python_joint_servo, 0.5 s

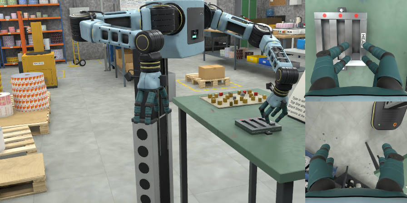R joints 91 147 -103 138 -100 83 82, 151 -482 1070, 0 0 -100, 0 100 0, 112, tips 19 -66 131, 19 66 131, -19 66 131, -19 -66 131. L joints 71 12 -108 69 86 -88 -76, 413 105 913, -29 31 -91, 74 68 0, 29, tips 19 23 131, 19 -23 131, -19 -22 131, -19 22 131. Torso joints 858. Base. Camera 627 -1361 1369, -46 85 -25, 88 46 -4
right.servo_j([1.588, 2.560, -1.793, 2.404, -1.740, 1.440, 1.427])
right.gripper.move(0.112)
right.move_thumb(0.019, -0.066, 0.131)
right.move_index(0.019, 0.066, 0.131)
right.move_middle(-0.019, 0.066, 0.131)
right.move_ring(-0.019, -0.066, 0.131)
left.servo_j([1.245, 0.204, -1.877, 1.205, 1.494, -1.542, -1.334])
left.gripper.move(0.029)
left.move_thumb(0.019, 0.023, 0.131)
left.move_index(0.019, -0.023, 0.131)
left.move_middle(-0.019, -0.022, 0.131)
left.move_ring(-0.019, 0.022, 0.131)
torso.move(0.858)
base.move(0.000, 0.000, 0.000)

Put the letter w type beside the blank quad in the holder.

right.servo_j([1.587, 2.563, -1.792, 2.409, -1.741, 1.440, 1.429])
left.servo_j([1.330, 0.578, -1.873, 1.618, 1.538, -1.541, -1.122])
left.move_ring(-0.019, 0.023, 0.131)
